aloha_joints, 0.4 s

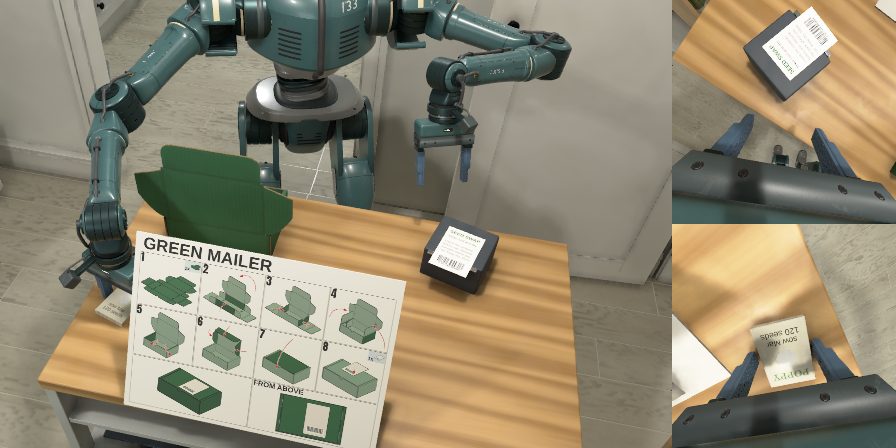R joints 71 41 -66 46 72 -89 41, 585 -422 892, -1 0 -100, -61 -79 1, 75. L joints 82 57 -75 125 72 -92 67, 435 215 1016, 34 2 -94, 1 -100 -2, 81. Torso joints 413. Base. Camera 1425 -211 1895, -70 15 -70, 16 99 5
[1.423, 0.991, -1.314, 2.190, 1.250, -1.611, 1.164, 0.73, 1.245, 0.710, -1.158, 0.805, 1.260, -1.547, 0.708, 0.68, 0.413, 0.000, 0.000, 0.000]

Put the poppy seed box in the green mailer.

[1.424, 0.990, -1.314, 2.190, 1.250, -1.611, 1.164, 0.73, 1.245, 0.709, -1.160, 0.807, 1.256, -1.548, 0.712, 0.62, 0.413, 0.000, 0.000, 0.000]
